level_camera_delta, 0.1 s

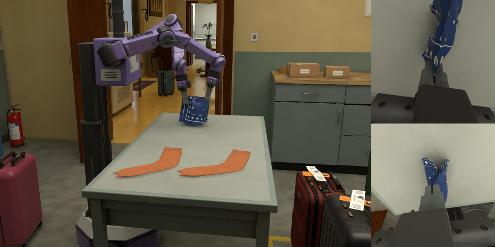R 121 376 1984, -25 97 4, -16 0 -99, 2. L -1 404 2006, 16 99 -4, -17 -1 -99, 6. Base. Camera 682, 0 26 97, 100 0 0

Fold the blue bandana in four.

R495478551500500500498 L495479552500500500495 B500500500
